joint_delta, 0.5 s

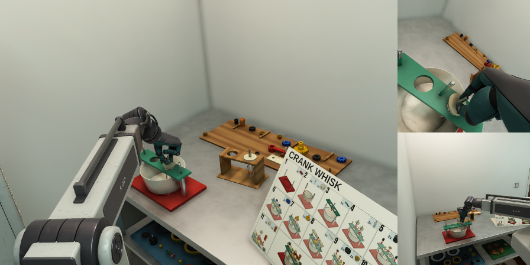R joints -53 90 47 -24 -64 47, 467 460 991, -4 2 -100, 98 19 -4, 0, tips 16 41 121, 16 60 122, 7 33 70, -8 29 64, -17 31 57. Torso joints 696. Base. Camera 12 -619 1701, 42 78 -47, 84 -53 -11

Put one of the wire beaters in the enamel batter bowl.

R500494500499505503500t502514494i502486496m500500500r500499499l501500501 B500500500
